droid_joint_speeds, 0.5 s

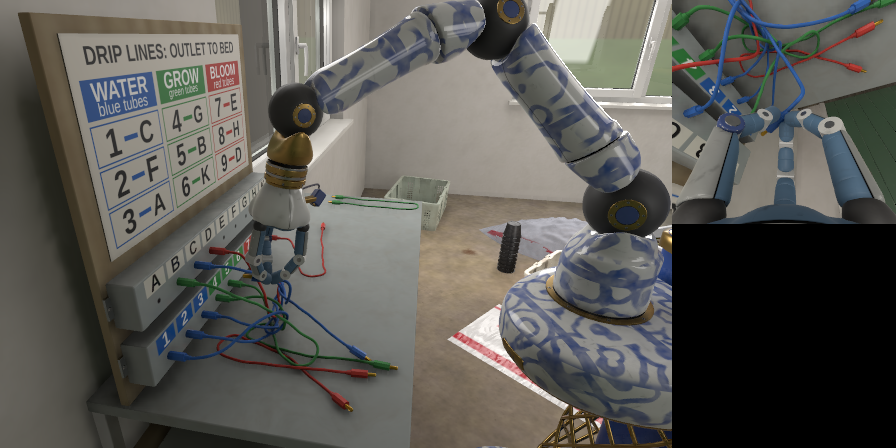R joints 38 37 44 90 -29 53 -91, 606 -59 188, 20 3 -98, -24 97 -2, 5, tips 0 -13 146, 5 7 144, -6 7 144. Torso joints 513. Base. Camera 608 530 529, -16 -90 -40, -98 18 0

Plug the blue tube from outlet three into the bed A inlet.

[-0.15, 0.20, 0.06, -0.34, -0.07, 0.23, -0.33, 1.00, 0.000, -0.011, 0.009, 0.013, 0.008, 0.014, -0.012, 0.008, 0.014, 0.000, 0.000, 0.000, 0.000]
